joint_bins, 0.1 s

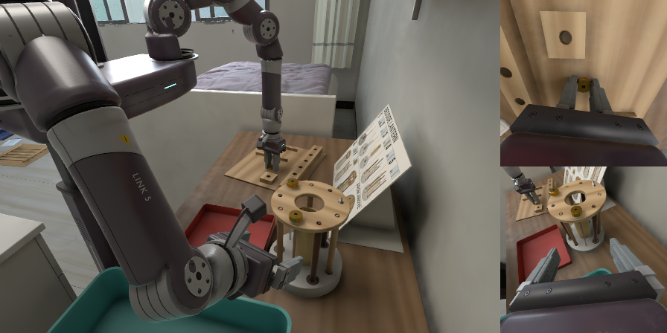R joints 13 57 57 31 -118 -67 -142, 507 -108 226, 5 82 -57, 100 -7 -1, 94. L joints 56 69 51 60 30 0 -6, 230 444 23, 0 0 -100, -99 17 0, 26. Torso joints 906. Base. Camera 666 -402 598, -46 72 -52, 86 51 -4

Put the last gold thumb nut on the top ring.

128 128 128 128 128 128 128 255 123 119 134 131 132 128 133 0 128 128 128 128
